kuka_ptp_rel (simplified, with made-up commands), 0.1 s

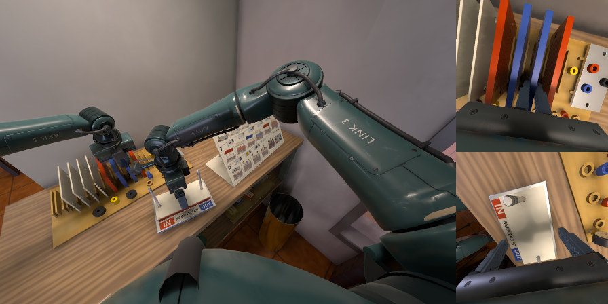R joints 102 -4 -116 82 -73 65 -26, 426 77 71, 1 1 -100, 97 25 1, 104. L joints 97 40 -112 79 -96 69 72, 588 281 87, 22 13 -97, 50 -87 0, 11. Torso joints 418. Base. Camera 111 -18 503, 73 -16 -67, -21 -98 0

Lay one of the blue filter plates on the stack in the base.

R: PTP_REL {A1 0.48, A2 0.67, A3 0.87, A4 -0.64, A5 1.46, A6 0.83, A7 1.49}
L: GRIP(6.6)
